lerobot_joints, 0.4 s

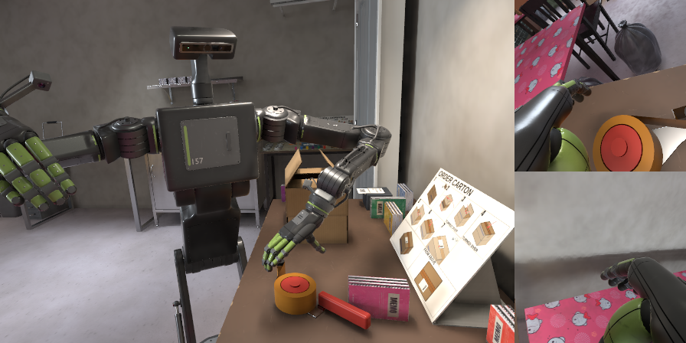R joints 71 72 -43 101 102 -63 15, 503 -288 418, 10 46 -88, 92 28 26, 96, tips 15 -12 123, 21 106 124, 4 106 125, -13 107 122, -28 103 103. L joints 65 62 -88 121 92 -48 -39, 334 142 118, 0 0 -100, 0 100 0, 96, tips 15 33 110, 21 -126 110, 4 -126 112, -13 -127 108, -30 -122 87. Torso joints 464. Base. Camera 985 -154 528, -93 30 -23, 32 94 -7
{"right_j1.pos": 70.6, "right_j2.pos": 71.8, "right_j3.pos": -43.5, "right_j4.pos": 100.9, "right_j5.pos": 102.0, "right_j6.pos": -63.3, "right_j7.pos": 14.9, "right_grip.pos": 100, "right_thumb_x.pos": 15.1, "right_thumb_y.pos": -12.3, "right_thumb_z.pos": 122.8, "right_index_x.pos": 21.5, "right_index_y.pos": 106.0, "right_index_z.pos": 123.9, "right_middle_x.pos": 4.1, "right_middle_y.pos": 106.4, "right_middle_z.pos": 125.4, "right_ring_x.pos": -12.5, "right_ring_y.pos": 106.7, "right_ring_z.pos": 121.9, "right_little_x.pos": -28.0, "right_little_y.pos": 103.0, "right_little_z.pos": 103.0, "left_j1.pos": 65.2, "left_j2.pos": 61.9, "left_j3.pos": -87.7, "left_j4.pos": 121.5, "left_j5.pos": 92.3, "left_j6.pos": -48.2, "left_j7.pos": -39.2, "left_grip.pos": 100, "left_thumb_x.pos": 15.4, "left_thumb_y.pos": 33.1, "left_thumb_z.pos": 110.3, "left_index_x.pos": 21.1, "left_index_y.pos": -125.9, "left_index_z.pos": 110.4, "left_middle_x.pos": 3.8, "left_middle_y.pos": -126.3, "left_middle_z.pos": 111.7, "left_ring_x.pos": -13.0, "left_ring_y.pos": -126.8, "left_ring_z.pos": 107.6, "left_little_x.pos": -29.7, "left_little_y.pos": -122.0, "left_little_z.pos": 87.1, "t1.pos": 464.4, "forward.pos": 0.0, "left.pos": 0.0, "turn_left.pos": 0.0}

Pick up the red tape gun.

{"right_j1.pos": 70.6, "right_j2.pos": 71.8, "right_j3.pos": -43.5, "right_j4.pos": 100.9, "right_j5.pos": 102.0, "right_j6.pos": -63.3, "right_j7.pos": 14.9, "right_grip.pos": 100, "right_thumb_x.pos": 15.3, "right_thumb_y.pos": -12.1, "right_thumb_z.pos": 122.8, "right_index_x.pos": 21.5, "right_index_y.pos": 106.5, "right_index_z.pos": 123.6, "right_middle_x.pos": 4.1, "right_middle_y.pos": 105.5, "right_middle_z.pos": 125.4, "right_ring_x.pos": -12.3, "right_ring_y.pos": 106.7, "right_ring_z.pos": 122.1, "right_little_x.pos": -28.4, "right_little_y.pos": 104.2, "right_little_z.pos": 102.0, "left_j1.pos": 62.7, "left_j2.pos": 61.2, "left_j3.pos": -88.4, "left_j4.pos": 119.8, "left_j5.pos": 90.8, "left_j6.pos": -46.4, "left_j7.pos": -40.6, "left_grip.pos": 100, "left_thumb_x.pos": 15.4, "left_thumb_y.pos": 33.2, "left_thumb_z.pos": 110.3, "left_index_x.pos": 21.6, "left_index_y.pos": -126.4, "left_index_z.pos": 110.5, "left_middle_x.pos": 3.7, "left_middle_y.pos": -126.3, "left_middle_z.pos": 111.7, "left_ring_x.pos": -12.9, "left_ring_y.pos": -126.8, "left_ring_z.pos": 107.6, "left_little_x.pos": -29.7, "left_little_y.pos": -122.2, "left_little_z.pos": 87.0, "t1.pos": 464.4, "forward.pos": -0.1, "left.pos": 0.0, "turn_left.pos": 0.0}
